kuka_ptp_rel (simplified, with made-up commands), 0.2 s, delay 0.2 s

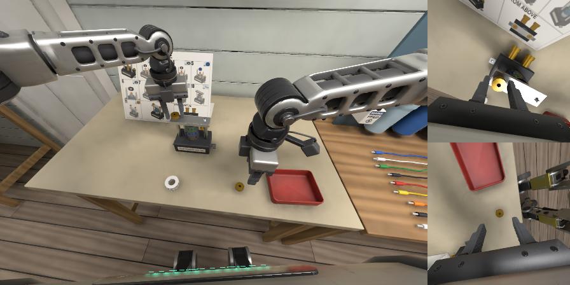R joints 99 40 -103 132 -90 80 11, 303 -115 132, 0 0 -100, -99 16 0, 58. L joints 97 25 -99 80 -83 85 -120, 513 113 159, 0 0 -100, 11 -99 0, 38. Torso joints 426. Base. Head -3 50. Camera 117 -4 474, 64 -3 -77, -5 -100 0

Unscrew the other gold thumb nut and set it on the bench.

R: PTP_REL {A1 0.01, A2 0.03, A3 0.00, A4 0.05, A5 -0.01, A6 -0.01, A7 0.02}
L: PTP_REL {A1 -0.23, A2 0.10, A3 0.43, A4 0.13, A5 -0.28, A6 0.26, A7 -8.37}
L: GRIP(0.0)
